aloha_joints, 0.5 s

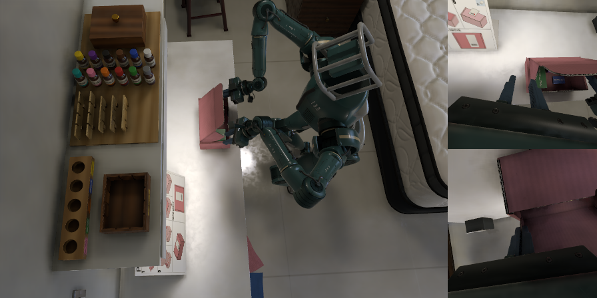R joints 120 24 -135 128 -155 73 126, 510 -106 108, 90 3 -43, -4 100 -2, 2. L joints 134 45 -116 122 85 -65 64, 477 151 209, 60 -9 -80, -22 -97 -6, 29. Torso joints 260. Base. Camera 524 692 1514, -2 -35 -93, -100 4 1
[2.340, 0.792, -2.023, 2.124, 1.479, -1.135, 1.112, 0.26, 2.099, 0.421, -2.348, 2.239, -2.702, 1.282, 2.198, 0.02, 0.260, 0.000, 0.000, 0.000]

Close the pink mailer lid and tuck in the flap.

[2.306, 0.724, -1.907, 1.739, 1.894, -1.299, 0.185, 0.36, 2.101, 0.418, -2.346, 2.237, -2.692, 1.281, 2.194, 0.00, 0.259, 0.000, 0.000, 0.000]
